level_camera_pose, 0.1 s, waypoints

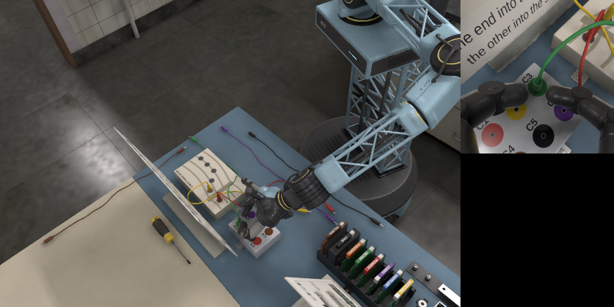R -107 1091 641, -70 70 13, 19 1 98, 18, tips 0 -22 158, 30 124 157, 0 19 160, -30 125 156. Base. Camera 1157, -10 77 63, 99 13 0
R473773410430570513519501598018t500500500i500500500m500500500r500500500 B500500500

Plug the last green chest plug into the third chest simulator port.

R476771410426566514519501598018t500500501i500501500r500499500
